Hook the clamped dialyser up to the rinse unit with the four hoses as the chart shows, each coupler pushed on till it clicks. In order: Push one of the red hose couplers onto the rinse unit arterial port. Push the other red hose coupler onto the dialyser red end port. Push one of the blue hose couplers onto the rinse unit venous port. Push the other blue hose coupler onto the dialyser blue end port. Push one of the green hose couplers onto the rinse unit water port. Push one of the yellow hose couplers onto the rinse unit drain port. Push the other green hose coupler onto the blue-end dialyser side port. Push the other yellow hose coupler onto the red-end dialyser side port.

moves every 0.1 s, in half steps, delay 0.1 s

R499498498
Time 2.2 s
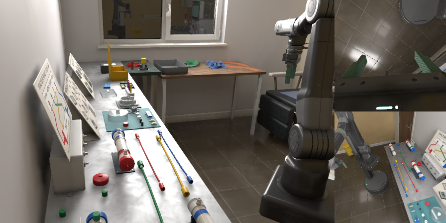C521 R644582580500600500448500414110e625500493

B501498502
B505492507
B510484515
B516476523
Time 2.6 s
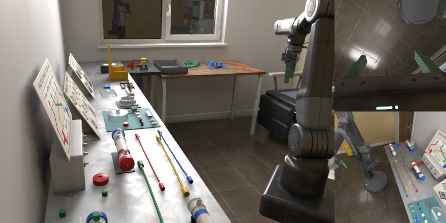C521 R642581582500600500450500414110e625500494

R497502503 B520468530
B525461537
B529456543
B533452547
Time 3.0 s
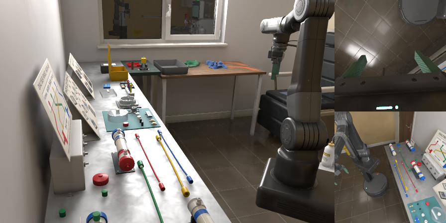C521 R630581600500600500458500409110e621500508

B535448551
B537444554
B539442556
B540442556
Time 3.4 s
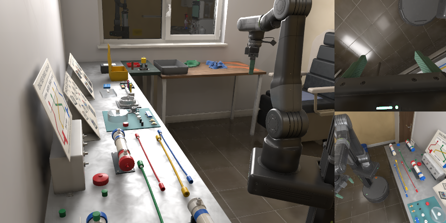C521 R606581624500600500473500404110e613500532

B540443556
B538444555
B536446553
B534449550
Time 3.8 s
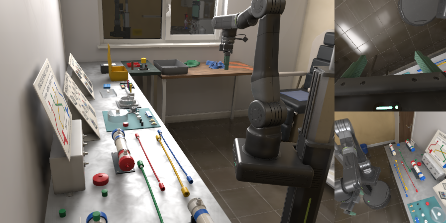C521 R577582646500600500489500401110e599500556

B531454545
B527459540
B523465533
B518472527
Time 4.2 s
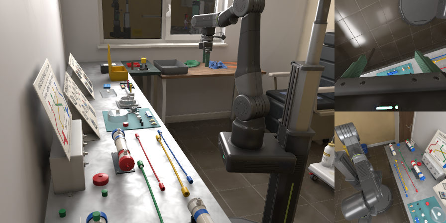C521 R552582660500600500502500400110e585500574

B513480520
B507488512
B503495504
hold
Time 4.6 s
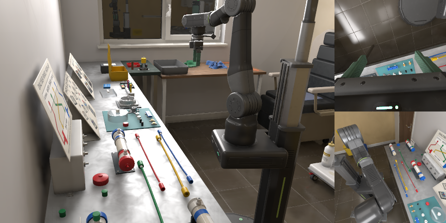C521 R541582664500600500507500400110e577500581

hold
hold
hold
hold
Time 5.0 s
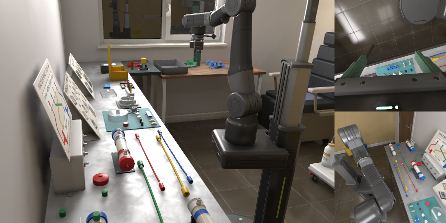C521 R542581664500600500507500400110e577500582

hold
R499500496500500500460
R497504482500496500460
R493508467499490502460
R485514444499482504460
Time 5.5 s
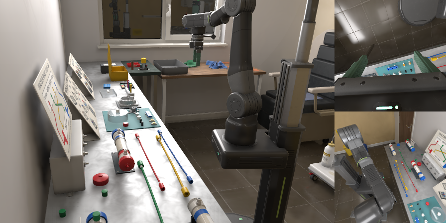C521 R542582664500600500508500400095e577500581

R478520423498474506465
R475528406496470505500
R473530397496468507500
R470532394496466507500
